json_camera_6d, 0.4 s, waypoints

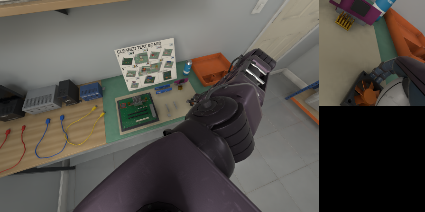R 259 -27 788, 0 48 88, 26 -85 46, 64, tips 13 1 104, 20 78 106, 5 77 106, -8 34 56, -18 33 50. Base. Head -42 62. Camera 703, 0 -47 -88
{"arm": {"position": [0.259, -0.027, 0.788], "rotation": [-0.965, -0.232, 0.124, 0.263, -0.848, 0.460], "gripper": 0.064, "thumb": [0.013, 0.001, 0.104], "index": [0.020, 0.078, 0.106], "middle": [0.005, 0.077, 0.106], "ring": [-0.008, 0.034, 0.056], "little": [-0.018, 0.033, 0.050]}, "base": [0.000, 0.000, 0.000], "head": [-0.732, 1.077]}

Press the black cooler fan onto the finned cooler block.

{"arm": {"position": [0.259, -0.028, 0.788], "rotation": [-0.965, -0.232, 0.124, 0.263, -0.848, 0.460], "gripper": 0.041, "thumb": [0.012, 0.007, 0.104], "index": [0.020, 0.072, 0.106], "middle": [0.005, 0.071, 0.105], "ring": [-0.008, 0.033, 0.056], "little": [-0.018, 0.033, 0.049]}, "base": [0.000, 0.000, 0.000], "head": [-0.731, 1.077]}
